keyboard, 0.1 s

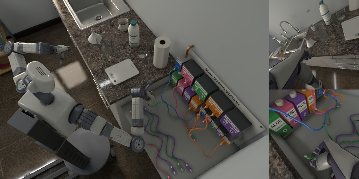R 63 1316 708, 1 75 67, 72 46 -53, 3, tips 15 33 124, 16 58 125, 7 44 63, -10 42 56, -22 42 51. L -526 1104 903, 0 100 0, -46 0 -89, 96, tips 15 12 123, 21 -106 124, 4 -106 125, -13 -107 122, -28 -104 102. Base. Camera 1375, -4 87 50, 100 4 0

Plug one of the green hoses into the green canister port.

R> d22 f2 w13 i1 e5 l1 x3
